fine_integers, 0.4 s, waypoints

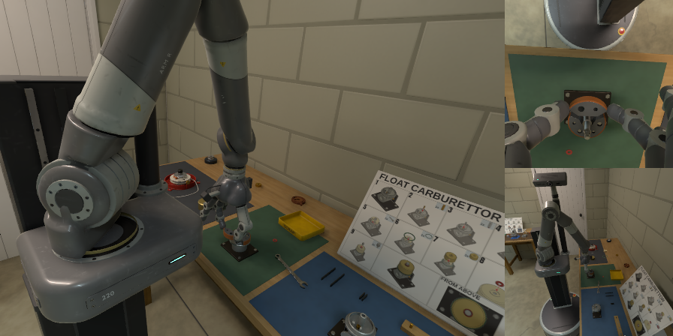R 55 337 956, -3 0 -100, -99 10 3, 49, tips 0 -38 176, 30 99 175, 0 34 178, -30 103 173. Base. Camera 525 -127 1418, -61 70 -37, 73 68 8
5501,33673,95634,20956,-23162,-283,4930,0,-3817,17591,3034,9903,17507,0,3443,17801,-3034,10296,17341,0,0,0

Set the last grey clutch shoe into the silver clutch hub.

5656,35378,94619,20968,-23157,-294,3440,0,-3253,17516,3034,9897,17512,0,2509,17649,-3034,10784,17009,12,0,-4
